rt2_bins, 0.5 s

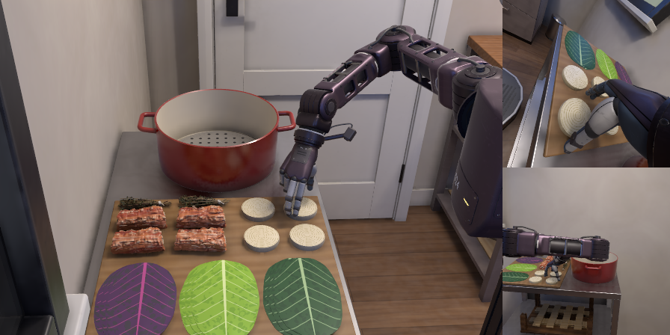R 378 -187 44, -1 0 -100, 40 92 0, 81, tips 13 -11 103, 20 89 104, 5 90 105, -8 34 55, -18 33 50. Base. Camera 449 800 763, 3 -84 -55, -100 -5 2

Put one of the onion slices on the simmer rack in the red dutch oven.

0 128 128 118 128 128 128 0 128 128 128 128 128 128 128 128 128 128 128 128 128 128 128 128 128 128
